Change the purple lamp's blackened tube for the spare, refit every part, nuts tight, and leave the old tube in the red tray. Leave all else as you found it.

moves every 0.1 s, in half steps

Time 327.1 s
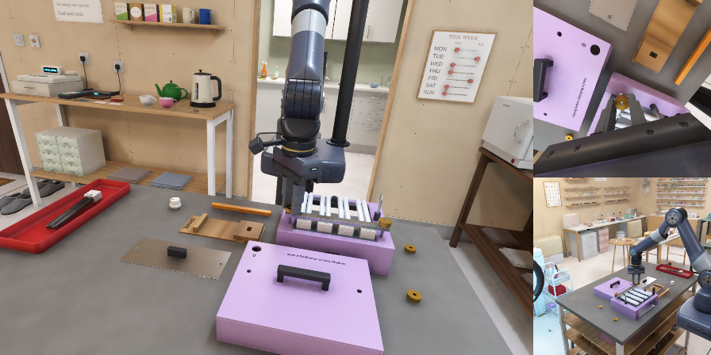C523 R519579391500600500449500586024e524463453

R499498502499502502510
hold
R501498503500502500500
hold
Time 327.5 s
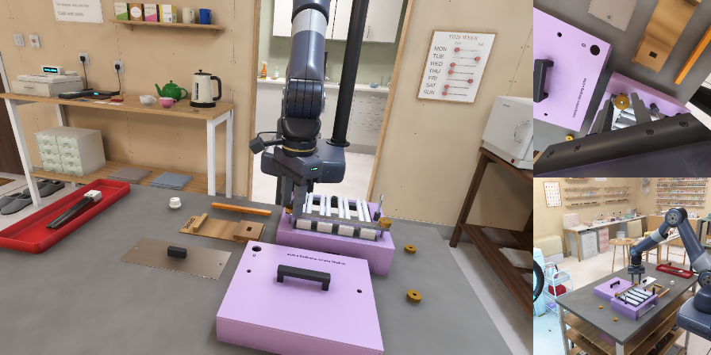C523 R519578391500600500449500586034e524463453

R499500502
hold
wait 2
R499480502
R499460502500498500500
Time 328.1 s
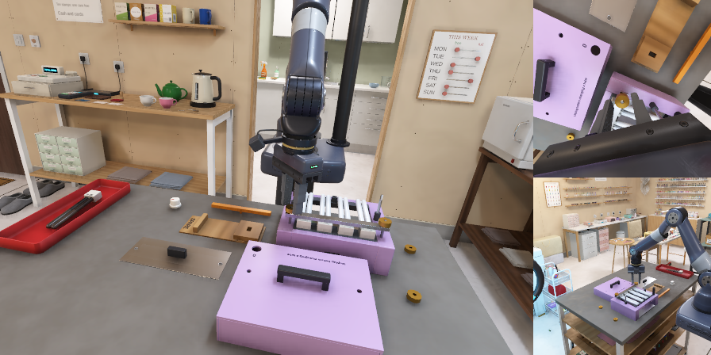C523 R519576391500600500449500586034e524462453

R506456501500484500500
R513466500500466500500
R526476497500438500500
R536482496500414500500
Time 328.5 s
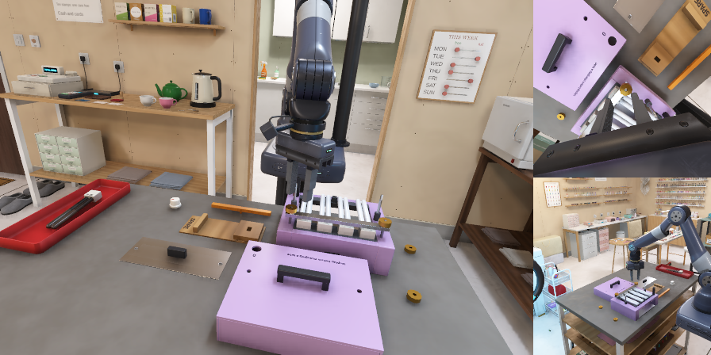C523 R523569390500600500423500564034e526460457

R540486496501402498500
R541490494501398498500
R541494494500398500500
R540496496500400500500
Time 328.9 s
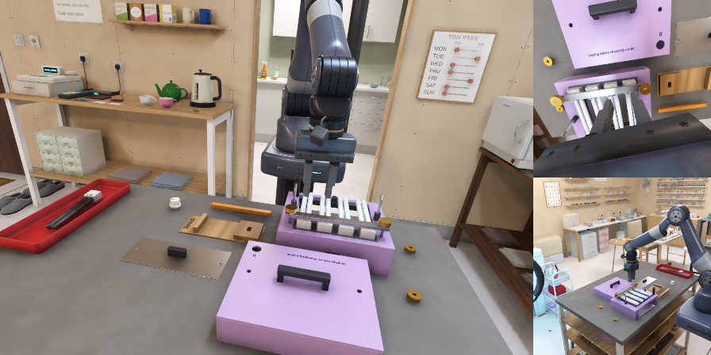C523 R532568389499600500400499494034e530460457

R540496496501400498500
R541496494501398498500
R541496494500396500500
R541498494500398500500
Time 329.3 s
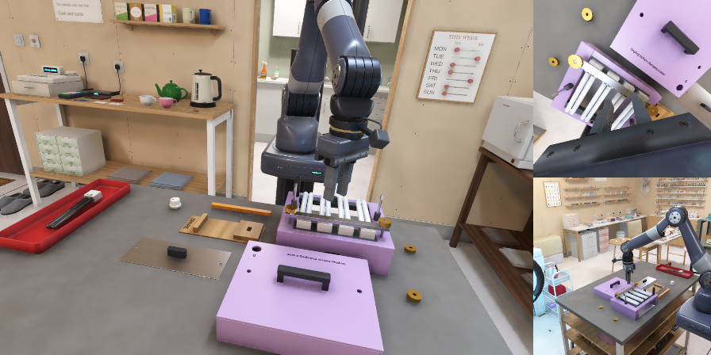C523 R541567387499600500432500427034e534460456

R540498496501398498500
R540498496501398498500
R541498494499400497500
R541500494498398499500
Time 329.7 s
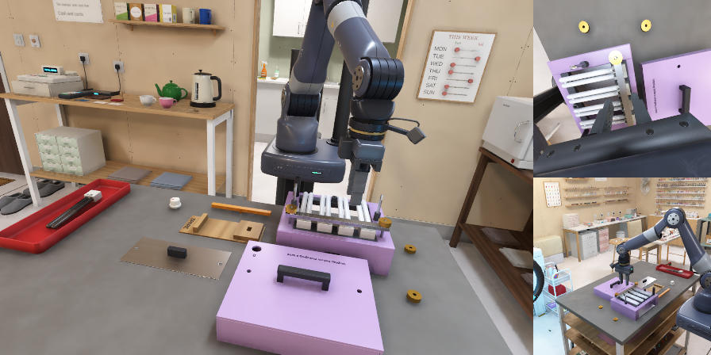C523 R551567386500600500501500400034e537461455

R540500496500398500500
R540498496500396500500
R541498494501398498500
R539498493501400498500
